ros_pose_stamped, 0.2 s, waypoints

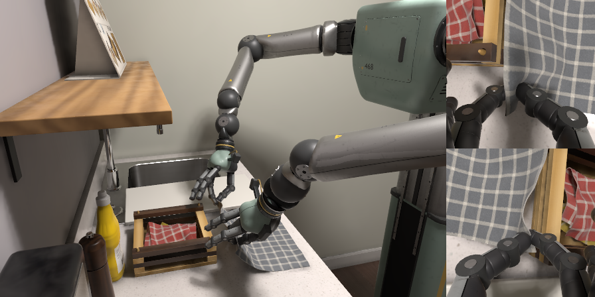R 575 -85 999, 24 48 -84, 92 16 35, 0, tips 0 2 141, 23 78 145, 0 11 149, -23 78 145. L 577 125 997, 29 -47 -83, -94 2 -34, 0, tips 0 3 144, 23 -77 146, 0 -9 148, -23 -78 145. Base. Camera 774 753 1465, -23 -91 -33, -97 25 -1
right_pose: {position: {x: 0.5748, y: -0.0851, z: 0.9992}, orientation: {x: -0.588, y: -0.759, z: -0.276, w: 0.055}}
right_gripper: {position: 0.0000}
right_thumb: {thumb_x: 0.0000, thumb_y: 0.0018, thumb_z: 0.1414}
right_index: {index_x: 0.0230, index_y: 0.0779, index_z: 0.1446}
right_middle: {middle_x: 0.0000, middle_y: 0.0114, middle_z: 0.1494}
right_ring: {ring_x: -0.0230, ring_y: 0.0778, ring_z: 0.1448}
left_pose: {position: {x: 0.5771, y: 0.1253, z: 0.9971}, orientation: {x: 0.639, y: -0.714, z: 0.284, w: 0.049}}
left_gripper: {position: 0.0000}
left_thumb: {thumb_x: 0.0000, thumb_y: 0.0032, thumb_z: 0.1444}
left_index: {index_x: 0.0230, index_y: -0.0772, index_z: 0.1456}
left_middle: {middle_x: 0.0000, middle_y: -0.0090, middle_z: 0.1477}
left_ring: {ring_x: -0.0230, ring_y: -0.0775, ring_z: 0.1451}
base: {forward: 0.0000, left: 0.0000, turn_left: 0.000}

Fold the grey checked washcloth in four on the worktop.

right_pose: {position: {x: 0.5690, y: -0.0846, z: 1.0003}, orientation: {x: -0.586, y: -0.758, z: -0.281, w: 0.054}}
right_thumb: {thumb_x: 0.0000, thumb_y: 0.0222, thumb_z: 0.1286}
right_index: {index_x: 0.0230, index_y: 0.0777, index_z: 0.1447}
right_middle: {middle_x: 0.0000, middle_y: -0.0345, middle_z: 0.1155}
left_pose: {position: {x: 0.5724, y: 0.1265, z: 0.9992}, orientation: {x: 0.634, y: -0.716, z: 0.286, w: 0.048}}
left_gripper: {position: 0.0002}
left_thumb: {thumb_x: 0.0000, thumb_y: -0.0239, thumb_z: 0.1265}
left_middle: {middle_x: 0.0000, middle_y: 0.0330, middle_z: 0.1171}
left_ring: {ring_x: -0.0230, ring_y: -0.0774, ring_z: 0.1455}
